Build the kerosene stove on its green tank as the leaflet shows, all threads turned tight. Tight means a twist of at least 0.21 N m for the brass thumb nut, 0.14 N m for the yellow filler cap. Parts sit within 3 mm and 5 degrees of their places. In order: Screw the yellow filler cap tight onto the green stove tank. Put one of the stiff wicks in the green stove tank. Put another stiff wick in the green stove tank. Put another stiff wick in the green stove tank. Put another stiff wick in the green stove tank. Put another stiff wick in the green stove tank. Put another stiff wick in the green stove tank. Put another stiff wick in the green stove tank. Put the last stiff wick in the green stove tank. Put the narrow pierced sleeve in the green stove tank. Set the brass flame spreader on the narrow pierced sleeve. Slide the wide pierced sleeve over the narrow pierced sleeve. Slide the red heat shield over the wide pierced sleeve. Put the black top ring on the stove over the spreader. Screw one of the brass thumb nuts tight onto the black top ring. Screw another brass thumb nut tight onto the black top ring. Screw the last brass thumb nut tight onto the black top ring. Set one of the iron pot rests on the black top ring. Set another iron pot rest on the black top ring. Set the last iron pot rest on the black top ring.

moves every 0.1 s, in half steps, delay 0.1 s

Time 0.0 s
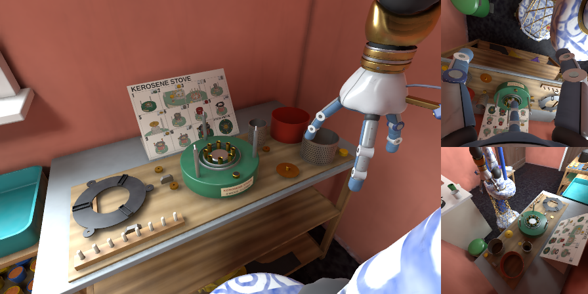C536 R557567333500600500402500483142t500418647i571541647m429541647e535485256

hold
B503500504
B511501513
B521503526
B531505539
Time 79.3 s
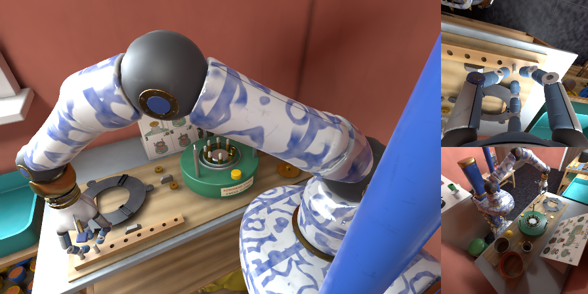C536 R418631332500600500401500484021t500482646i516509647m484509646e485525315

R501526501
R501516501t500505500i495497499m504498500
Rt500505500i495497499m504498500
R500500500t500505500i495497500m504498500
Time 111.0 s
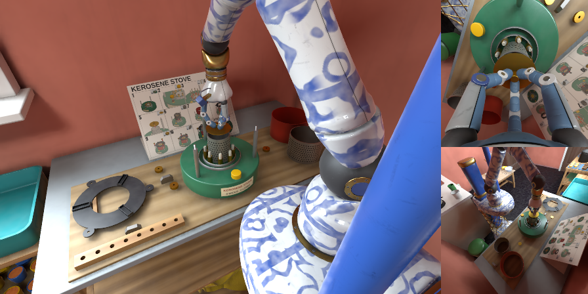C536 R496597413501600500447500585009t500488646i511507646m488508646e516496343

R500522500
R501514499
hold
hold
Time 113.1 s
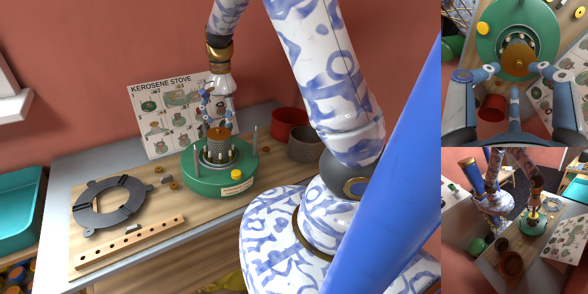C536 R501591414500600499451501587061t500461646i533519646m467519646e521494343

R609514524499526499500t500482500i517510500m483510500e518498516
R611520523501528499500t500482500i517510500m483510500e515500522
R613522522501530499500t500484500i517510500m483510500e513502528
R611522523501532499500t500486500i514508500m486508500e508506532
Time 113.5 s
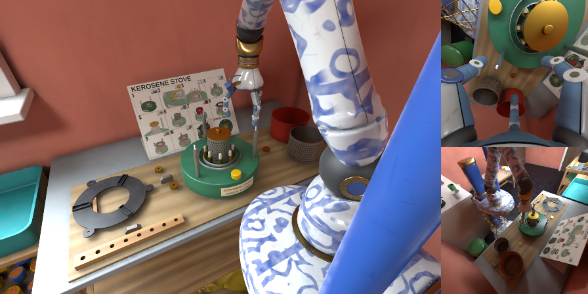C536 R522591418500600499468501595106t500439647i553530647m447530647e526493346

R610522522500532497500t500490500
R610522522501532499500t500493500
R610522522501532499500t500496500
R610522522501532499500t500499500
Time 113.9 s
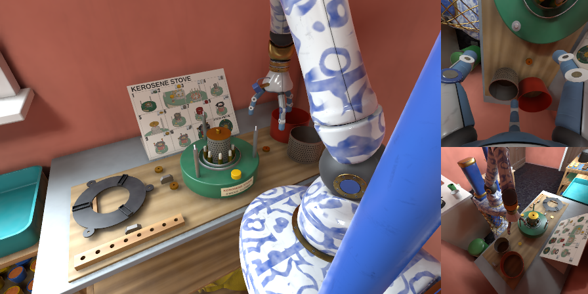C536 R546596423500600499490501600138t500423647i567538647m433538647e528494354

R610522522501532499500
R610522522501532499500e517528562
R610522522501530499500e521532566
R607526522501526499500
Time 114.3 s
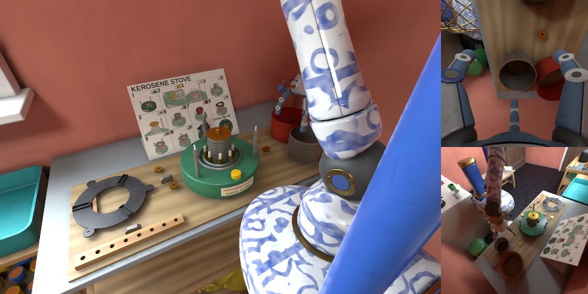C536 R569600428500600499514501599139t500422647i567539647m433539647e532499366

R599544520501524499500
R580564516501520499500
R547566511503514497500
R521558503503510497500
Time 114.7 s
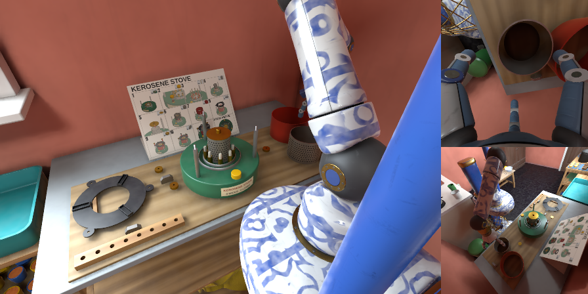C536 R589610432500600499531501595139t500422647i567539647m433539647e539507380

R506534500
hold
hold
hold
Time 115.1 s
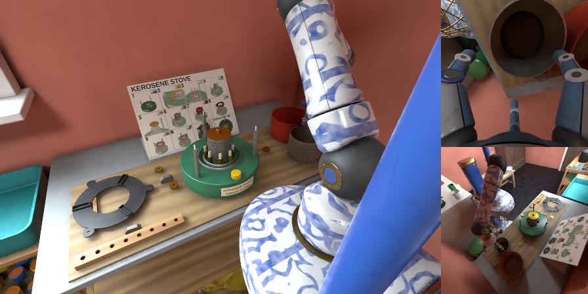C536 R592618432501600500535500594139t500422647i567539647m433539647e541511385

R475500507500494500500
R450500514500488500500
R438500514500484500500
R447500514500486500500e473500491
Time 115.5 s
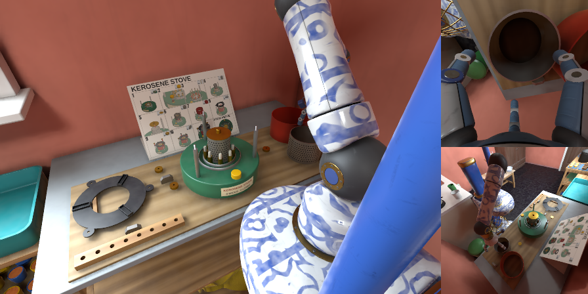C536 R587618434502600500531499595139t500422647i567539647m433539647e539510384

R468500508e481502497
R486500503500496500500e492502500
hold
hold
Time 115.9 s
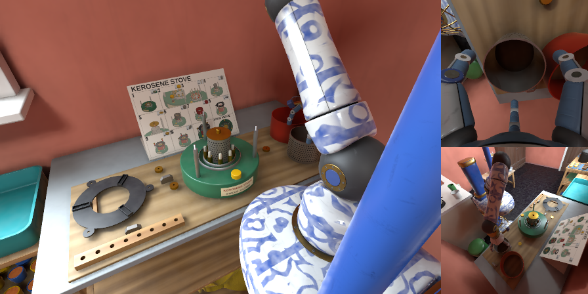C536 R579618435502600500525499597139t500422647i567539647m433538647e535510382

hold
hold
R503516500
R503534500t500503500i498499500m502499500
R501542501t500509500i493496500m507496500
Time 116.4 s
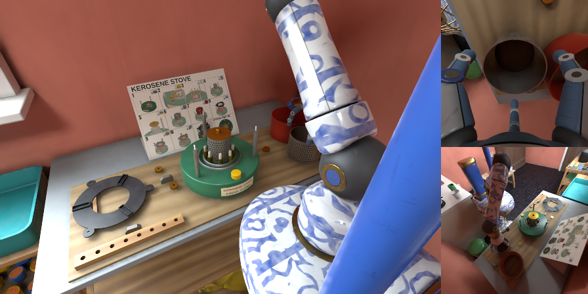C536 R580620435502600500524499597138t500422647i567539647m433538647e535511383

R501538501t500512500i490494500m510494500
R500522500t500506500i499500500m501500500
R500508500t500502501i495497502m505497502
Rt500508502i486492503m514492503
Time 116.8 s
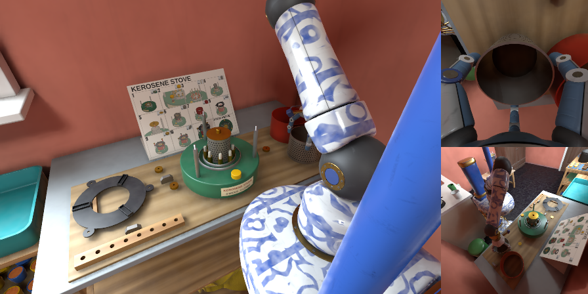C536 R580626435502600500524500597124t500432647i561535647m439535647e536514386

Rt500516502i475485502m525486502
Rt500516501i477487501m523487501
hold
R500496500
R500476500500498500500i478489501
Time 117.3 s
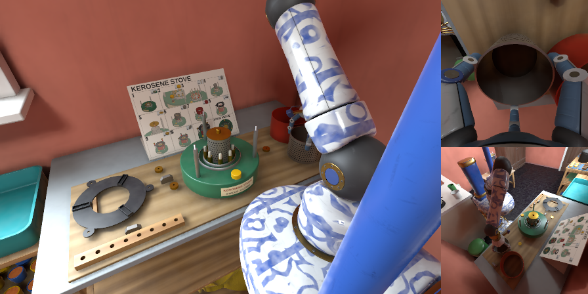C536 R580626435502600500524499597118t500433648i558533648m442533648e536514386

R499450499500496500500
R494422497500492500500
R487402496499488501500e492460452
R477394495499484501500e491456445
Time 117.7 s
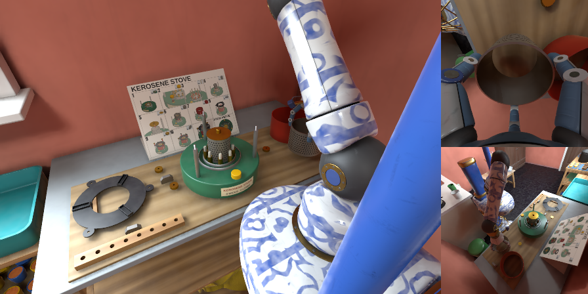C536 R579615435502600500520499598118t500433648i558533648m442534648e536509382

R467396492500482500500e492456438
R454402488500480500500e493456434
R441408484500478500500e494460432
R430418482499476501500
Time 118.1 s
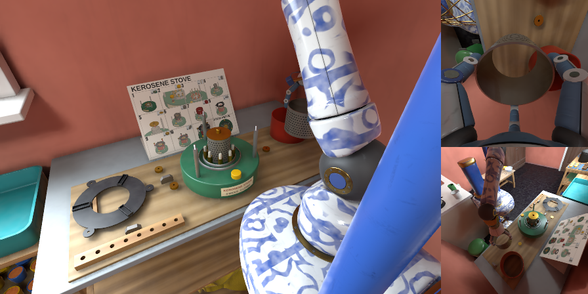C536 R571593433501600501507499600118t500433648i558533648m442534648e534500369

R420430478497476500500
R413442477499476499500
R404450474500474500500
R401462472499474501500
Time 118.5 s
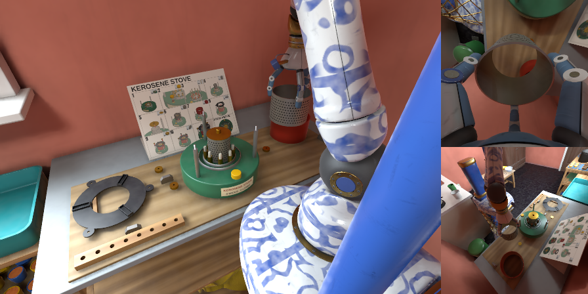C536 R554579429502600501489499599118t500433648i558533648m442534648e534493354

R400470473499474501500e499488456
R397474473499474501500e496492463
R395474472499476501500e497492468
R397476471499478501500e496494475
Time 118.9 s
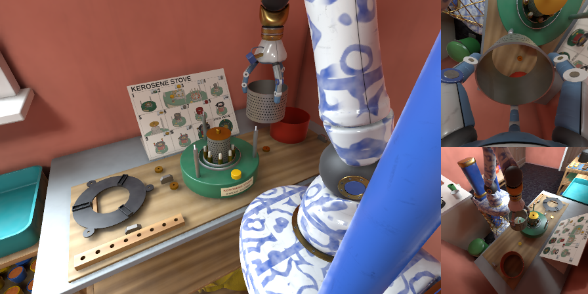C536 R532573423501600501471499596118t500433648i558533648m442534648e534490344

R398476472500478500500e492498479
R395478472500478500500e485502484
R397482473499480501500e478504488
R404504474499482501500e470508494
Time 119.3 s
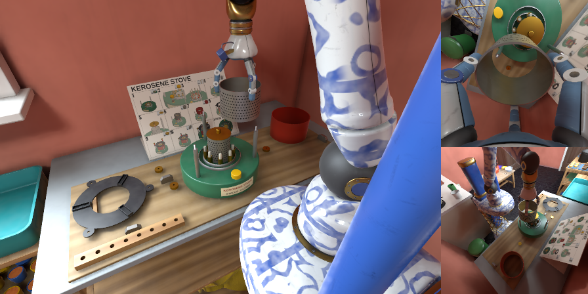C536 R511568417502600501456500590118t500433648i558533648m442534648e532489339

R417528478500484503500e466512496
R447546484500490503500
R477548493499494501500
R496530499500496500500
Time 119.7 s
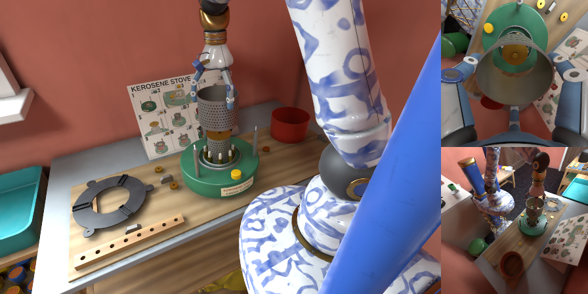C536 R496575413501600501448499585118t500433648i558533648m442534648e526491339

hold
R500500500
Ri478489501m522486501
hold
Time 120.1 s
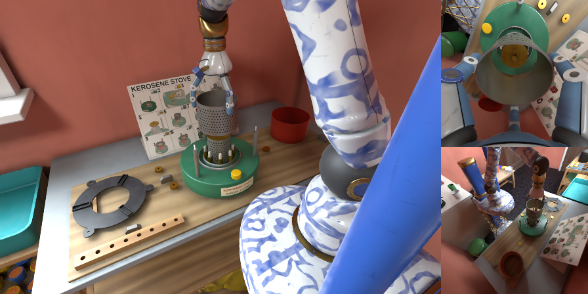C536 R496577413501600501447499585118t500433648i558533648m441534648e524492339

hold
R503510500
R503522500
R501542499
R500556500
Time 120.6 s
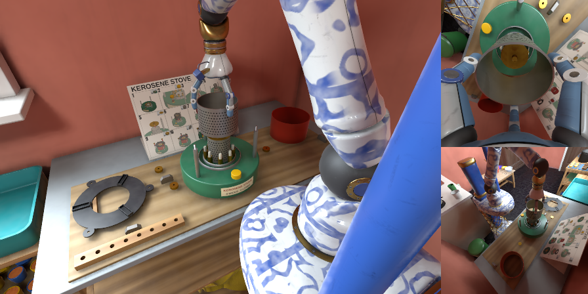C536 R496580413501600501447500585118t500433648i558533648m441533648e524492339

R500566500
R500570500
R501570501
R501570499
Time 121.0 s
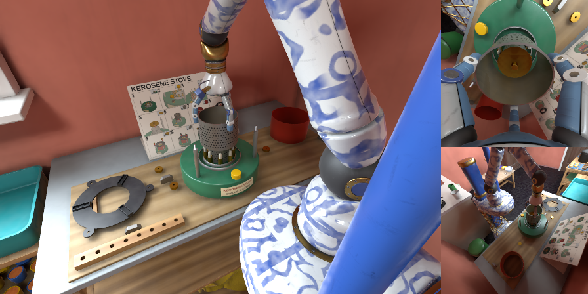C536 R496593413501600501447500585118t500433648i558533648m441533648e519495342

R500558500
R500544500
R501532499e482512508
R501524499
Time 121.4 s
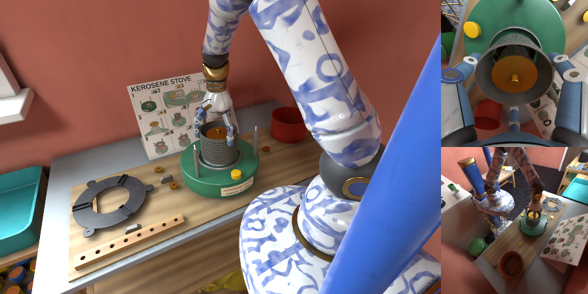C536 R496606413501600501447500585118t500433648i558533648m441533648e514499346

R500514500
hold
Ri478490501m523488501
hold
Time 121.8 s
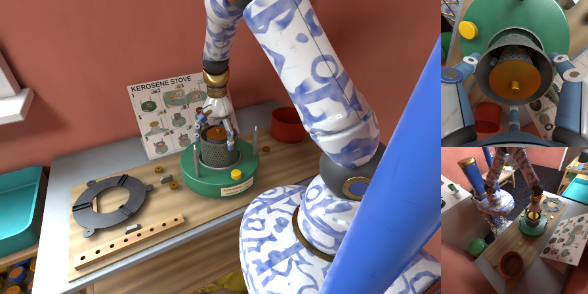C536 R497609413501600501447500585118t500433648i558533648m441533648e512500347

Rt500514502m522489501
Rt500506501i487495502m514494502
Rt500489498i507506499m494505499
Rt500471489i525515490m476515490
Rt500465484i530517486m471518486
Rt500470483i528515484m473516484
Rt500484489i519510487m481511487
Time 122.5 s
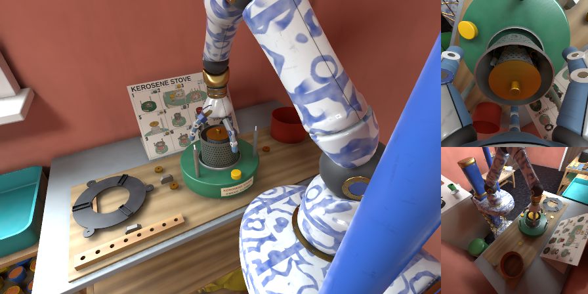C536 R497609413501600501447500585142t500403637i582547639m418547639e512500347

Rt500493494
Rt500497497
Rt500498498i501501498
R500496500t500502501i497499502m503498502
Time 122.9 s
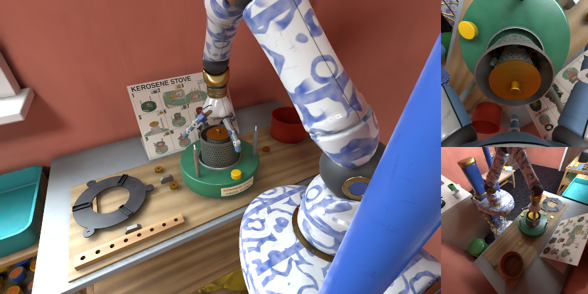C536 R497609413501600501447500585142t500392628i596555629m404555629e512500347

R500482500t500508506i492496505m509495505
R504466501500502500500t500506505i496498503m504498503
R526454513500506500500t500503502i495497504m504498503
R552454529500510500500t500501501i499499501m501499501
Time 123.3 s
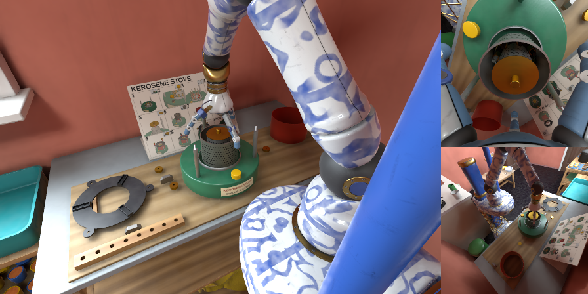C536 R497604413501600501448499585142t500398632i590552633m410552633e514499346

R578474545500516500500t500504503i496498502m503498501
R591496551500518500500t500503503m503498501
R597508557500520500500t500504504i497498502m503498502e506514546
R597510559500522500500t500499500i499500500m501499501
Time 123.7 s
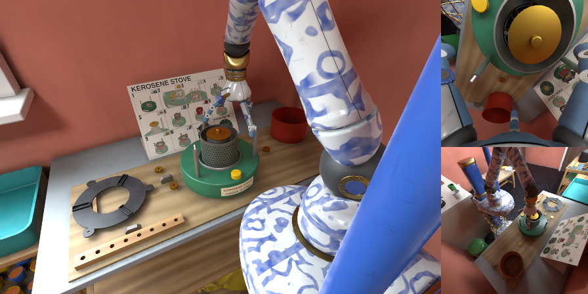C536 R513600422500600501457499591142t500400635i586550635m413550635e519497350

R596510561500524500500t500506503i491495505m509495506
R595510562501524499500t500502501i498499501m502499501
R592508565501524499500t500505503i495497504m506497504
R591508567501526499500t500508505i490494506m511494506
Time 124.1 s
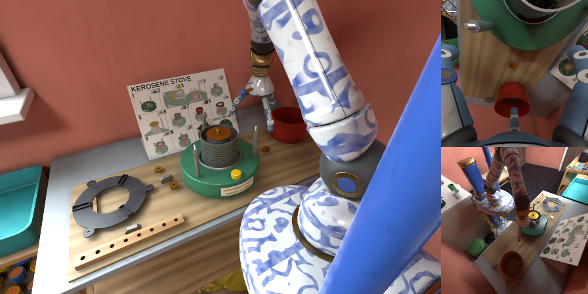C536 R534602435501600500473500596142t500404637i581547638m418547638e521501362

R589510571501526499500t500513506i483490508m517490508e517542573
R587510574500526500500t500497498i504502497m495503497e522548574
R581510577500524500500t500492496m490506494e529552575
R579510580503524500500e537556575
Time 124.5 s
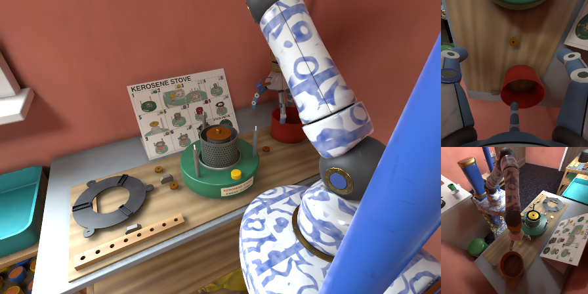C536 R552604450501600499492501600142t500410640i574543642m425543642e525510377

R576510583503522500500i506503497
R573514583503522500500m498501499
R566534576503518500500
R554554563503516500500
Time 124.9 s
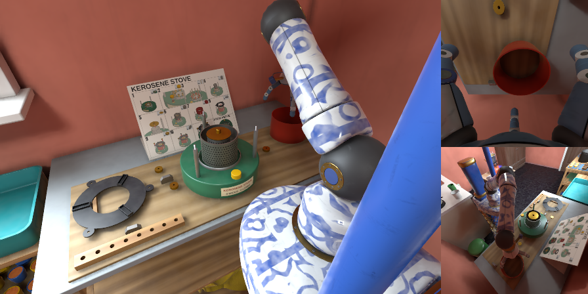C536 R567608467501600499508501600142t500403637i584548637m416548637e535523393

R534562540501512499500
R514556518503508500500
R502534507
hold
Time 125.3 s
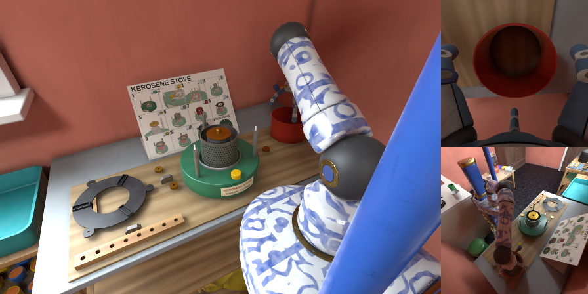C536 R573620474500600500515500599142t500403637i584548637m416548637e542535401

hold
hold
R499514499
R499528499t500504503i498499502m502499502
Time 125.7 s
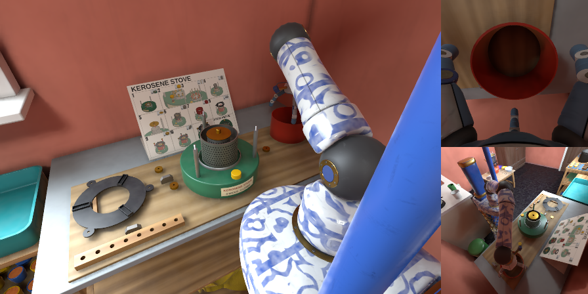C536 R573620474501600500515499599142t500403637i584548637m416548637e542535402

R499534499t500510507i493496506m507496506
R500530500t500513508i490494508m510494508
R501518499t500508505i492495506m508495506
Rt500504501i493496503m507496503
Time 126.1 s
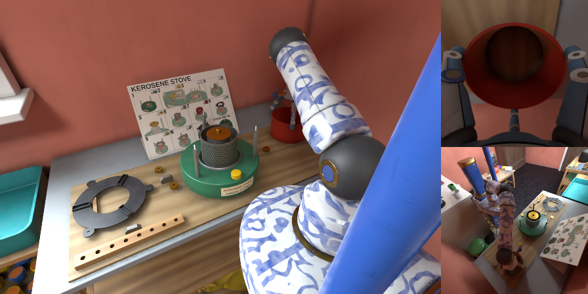C536 R573627474501600500515500599142t500412643i578545642m422545642e542538403

R500502500t500511503i484491506m517490506
Rt500520506i473485508m527484508
Rt500520506i473485508m527485508
hold
R500498500i475486508
R499478499500498500500
R496450499500496500500e493480490
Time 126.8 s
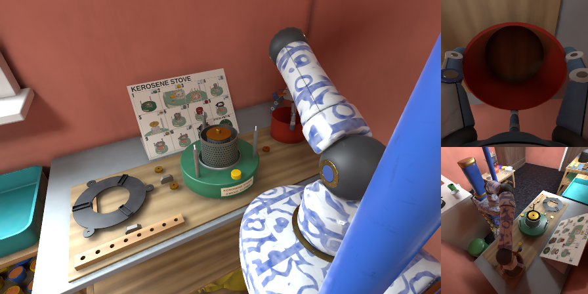C536 R573627474500600500515500599142t500414643i575543643m425543643e542538403

R487420493500492500500
R478402488500488500500
R462398479500486500500
R448406471499484499500
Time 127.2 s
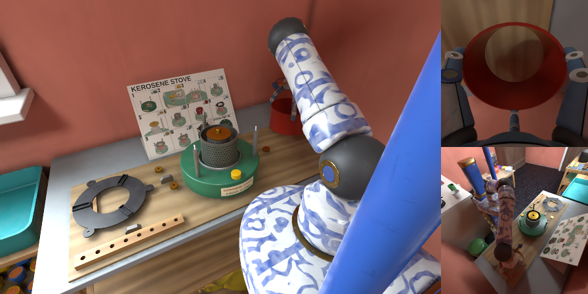C536 R571613473500600501510499600142t500414643i575543643m425543643e540531399

R429424462499482499500
R420438457500482500500e451448447
R412450452499480501500
R409460449497478500500t500519506m524485508
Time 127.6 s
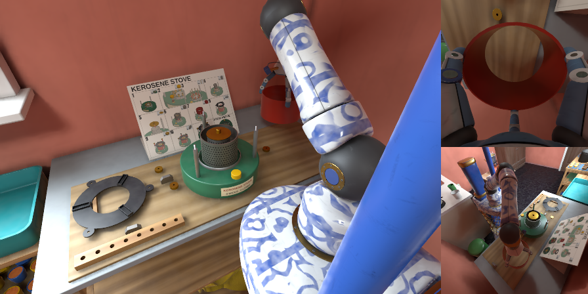C536 R558596466501600501498499600142t500414643i575543643m425543643e532518389

R408466446499478499500
R410466442500478500500
R411466437499478501500
R415466436499478501500e476464432
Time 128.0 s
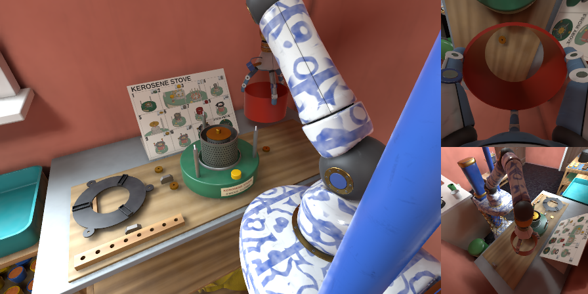C536 R539589455501600501482499598142t500414643i575543643m425543643e524509375

R418466433497478500500
R419466429497478500500t500520506i476485508
R425466425500480500500
R429466424500480500500
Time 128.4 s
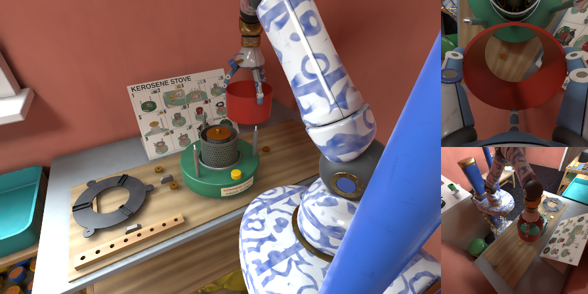C536 R521582441501600501467499594142t500414643i575543643m425543643e521501360

R429466421497480500500
R429468421497482500500e512474440
R430474422499486501500
R434482426499488501500
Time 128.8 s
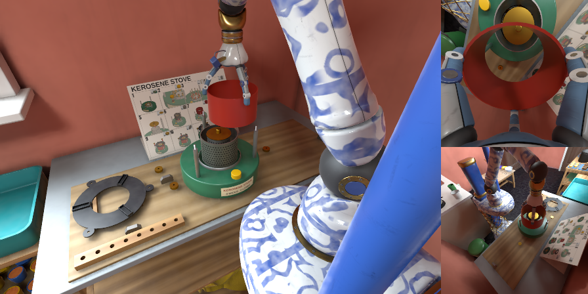C536 R506575425501600501454499589142t500414643i575543643m425543643e524494346

R455508448497490500500
R476532473499492499500
R490528491
hold
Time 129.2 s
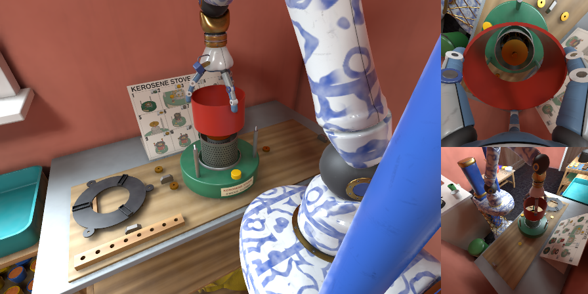C536 R496576413501600501447500585142t500414643i575543643m425543643e525491339

hold
hold
R500510500
R500522500i477485508m524484508
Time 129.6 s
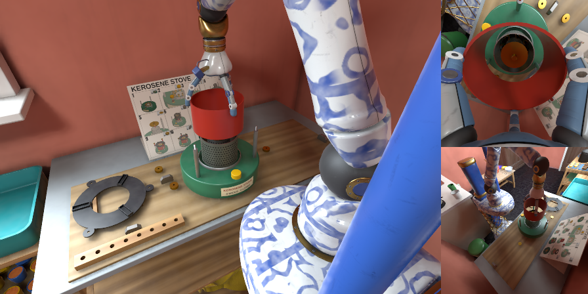C536 R496577413501600501447500585142t500414643i575543643m425543643e525492339

R500540500
R500556500
R501566501
R501568501e469518513
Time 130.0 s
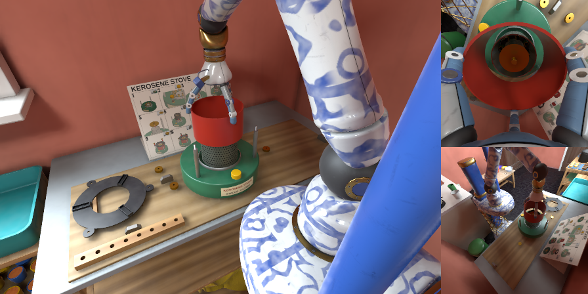C536 R496586413501600501447500585142t500414643i575543643m425543643e522493341

R501570499
R501568499
R500556500
R500544500
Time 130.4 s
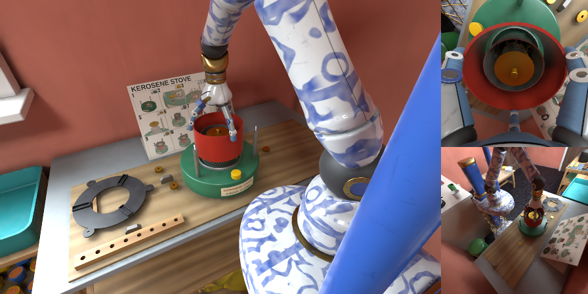C536 R496601413501600501447500585142t500414643i575543643m425543643e516497344

R501532499
R501524499
R500512500
hold
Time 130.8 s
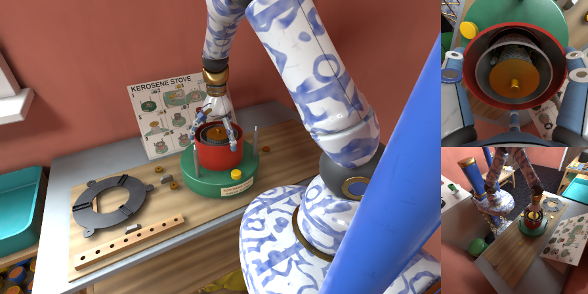C536 R496609413501600501447500585142t500414643i575543643m425543643e513499347

hold
R500500500500500500500t500516505i483489506m517488506
R500498500t500505502i494496503m506496503
Rt500499500i501500500m499500500
Rt500499499i501501499m499501499
Rt500499499i501501499m499501499
Rt500498499i501501499m499501499
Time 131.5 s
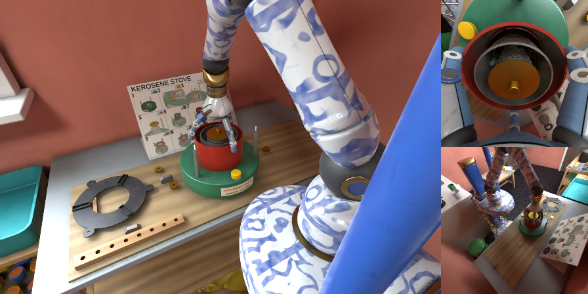C536 R496609413500600501447499585142t500411642i578544642m422544642e513499347

Rt500493495i505503496m495503496
Rt500491494i507504494m493504494
Rt500494496i506504496m494504496
R500496500i502502499m497502499
R500484500i500501500
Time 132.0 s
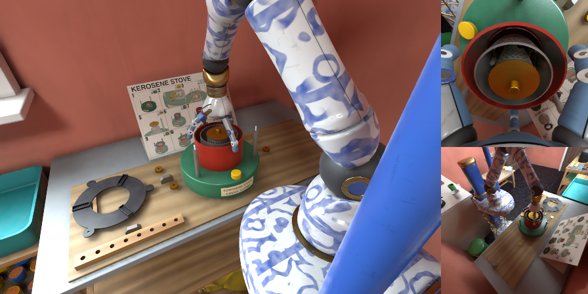C536 R496609413501600501447499585142t500403637i583548637m417548637e513499347

R500468500
R500454500500502500500m501500500
R493448499500504500500t500503502i498499502m505497503
R463448502503508500500t500508506i493496506m509495507e496496478
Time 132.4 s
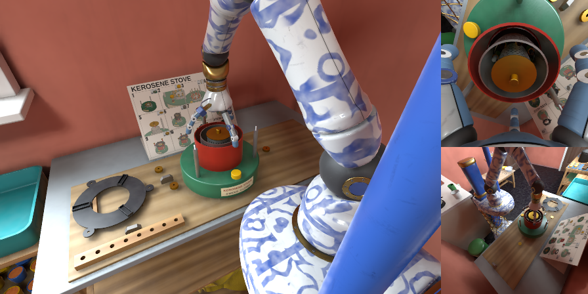C536 R496603413500600501447499585142t500403637i583548637m416548638e516497345

R432458503506512500500t500511508i491494508m511494508
R408492503507518498500t500511507i490494508m510494507
R397524503508520500500t500511505i489493505m512493504
R392542502510522501500t500509503i487492503m511494502
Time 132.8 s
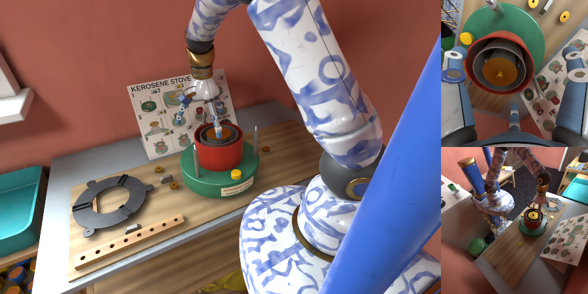C536 R484595413501600504455497589142t500413644i576544644m426543645e512499342

R392546496510524501500t500507501i488493501m510494501
R393546492511526502500t500504500i490494500m510494500e430560485
R393546489513526504500t500505500i491495500m510494500e434564480
R393546486513526504500t500507500i490495500m509495500e438566479
